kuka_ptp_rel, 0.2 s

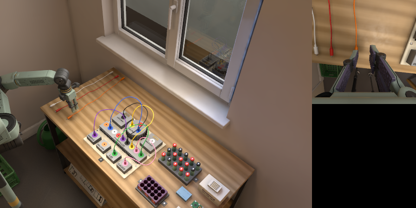R joints -77 94 76 124 83 96 -55, 624 104 887, 9 1 -100, 13 -99 1, 28. Torso joints 616. Base. Camera 74 -1058 2170, 52 47 -71, 71 -71 4

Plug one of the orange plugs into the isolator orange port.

PTP_REL {A1 -1.24, A2 -2.11, A3 4.32, A4 -2.01, A5 1.50, A6 -0.25, A7 4.09}
